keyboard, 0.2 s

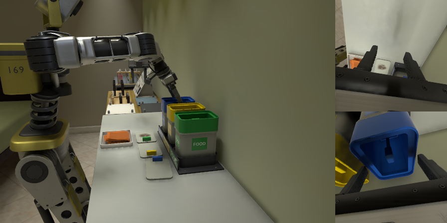R 42 250 1137, 45 89 10, -21 0 98, 110. L -164 205 1378, 0 100 0, 98 0 22, 58. Base. Camera 457, 0 27 96, 100 0 0

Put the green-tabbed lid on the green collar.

R> a27 r26 s7 j3
